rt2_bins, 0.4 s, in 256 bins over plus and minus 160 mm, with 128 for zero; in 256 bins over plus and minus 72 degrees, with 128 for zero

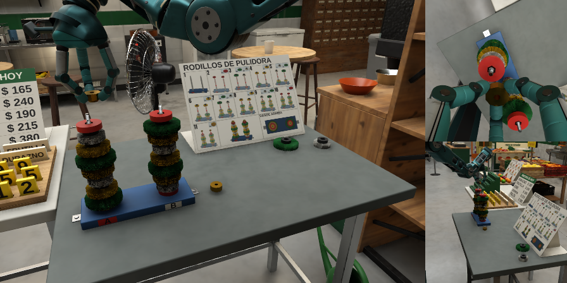R 592 178 288, 0 0 -100, 11 -99 0, 24, tips 0 -19 152, 18 10 152, -19 11 152. Base. Camera 29 472 452, 58 -69 -42, -77 -64 -2

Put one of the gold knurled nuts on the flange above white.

0 129 131 127 128 128 128 239 128 128 128 128 128 128 128 128 128 128 128 128
